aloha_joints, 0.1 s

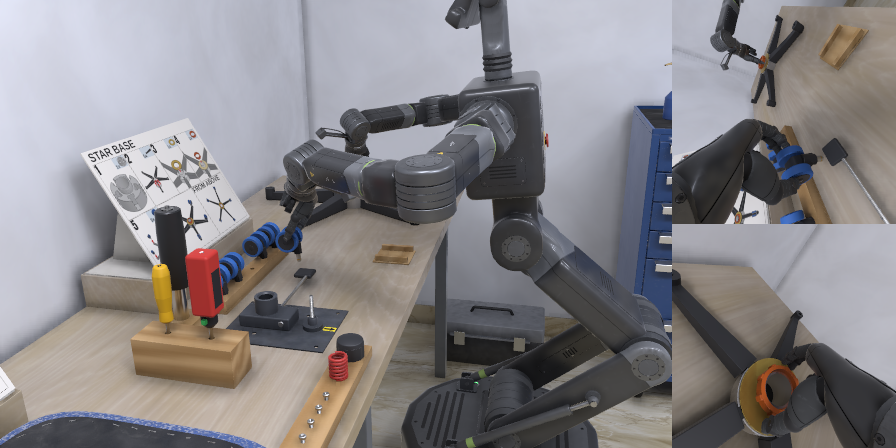R joints 77 52 -78 106 47 -111 121, 489 -336 76, 0 0 -100, 28 -96 0, 83, tips 15 -3 124, 24 96 125, 6 95 126, -10 42 57, -22 42 51. L joints 63 81 -60 117 104 -49 -68, 446 290 129, 45 3 -89, -6 100 0, 41, tips 15 -19 124, 24 -74 125, 6 -75 125, -10 -43 56, -22 -42 51. Torso joints 224. Base. Camera -66 1529 591, 30 -90 -32, -95 -30 -4
[1.102, 1.416, -1.039, 2.043, 1.811, -0.858, -1.188, 0.42, 0.015, -0.019, 0.124, 0.024, -0.074, 0.125, 0.006, -0.075, 0.125, -0.010, -0.043, 0.056, -0.022, -0.042, 0.051, 1.351, 0.913, -1.363, 1.859, 0.821, -1.941, 2.105, 0.87, 0.015, -0.003, 0.124, 0.024, 0.096, 0.125, 0.006, 0.095, 0.126, -0.010, 0.042, 0.057, -0.022, 0.042, 0.051, 0.224, 0.000, 0.000, 0.000]

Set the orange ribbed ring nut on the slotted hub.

[1.102, 1.416, -1.039, 2.043, 1.811, -0.858, -1.188, 0.27, 0.019, -0.057, 0.111, 0.021, -0.054, 0.120, 0.006, -0.056, 0.119, -0.010, -0.043, 0.055, -0.021, -0.041, 0.051, 1.351, 0.913, -1.363, 1.859, 0.821, -1.941, 2.105, 0.89, 0.015, -0.003, 0.124, 0.024, 0.098, 0.125, 0.006, 0.098, 0.125, -0.011, 0.041, 0.061, -0.022, 0.041, 0.055, 0.224, 0.000, 0.000, 0.000]
